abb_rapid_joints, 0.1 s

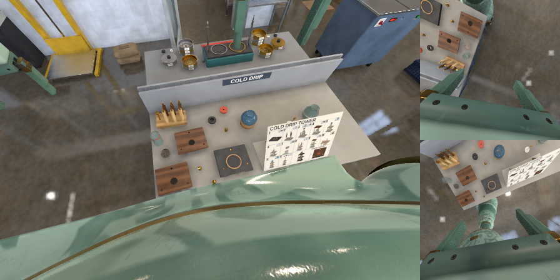R joints 116 48 -87 117 -109 126 38, 340 -195 1491, 0 -1 -100, -18 -98 1, 110. L joints 98 58 -97 88 -121 110 4, 475 376 1347, -1 0 -100, -18 98 0, 110. Torso joints 648. Base. Camera 76 -16 1667, 45 -11 -89, -24 -97 0
T_ROB_R: MoveAbsJ [116.0,47.7,-87.2,117.4,-109.2,126.5,38.2], vmax, fine, tool0;
T_ROB_R: g_MoveTo 110.0;
T_ROB_L: MoveAbsJ [98.3,58.2,-97.0,87.7,-121.0,110.0,3.8], vmax, fine, tool0;
T_ROB_L: g_MoveTo 110.0;
Set_torso [648.4];
Set_base [0.0,0.0,0.0];

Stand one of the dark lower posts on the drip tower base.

T_ROB_R: MoveAbsJ [116.0,47.0,-86.8,117.7,-108.9,126.5,39.2], vmax, fine, tool0;
T_ROB_L: MoveAbsJ [98.3,59.0,-97.0,88.0,-121.0,109.8,3.4], vmax, fine, tool0;
Set_base [8.5,-25.5,-4.9];
